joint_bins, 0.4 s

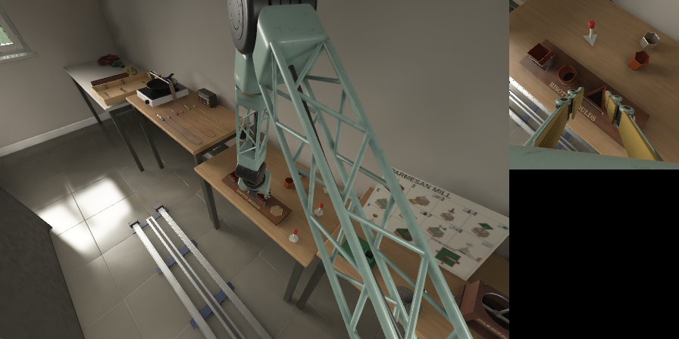R joints -35 54 119 -133 20 -13, 712 371 67, 43 -1 -90, -1 -100 0, 55. Torso joints 159. Base. Head 14 45. Camera 59 230 889, 69 18 -70, 25 -97 0

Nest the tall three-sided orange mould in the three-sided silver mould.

128 128 128 128 128 128 102 128 128 128 128 128 128
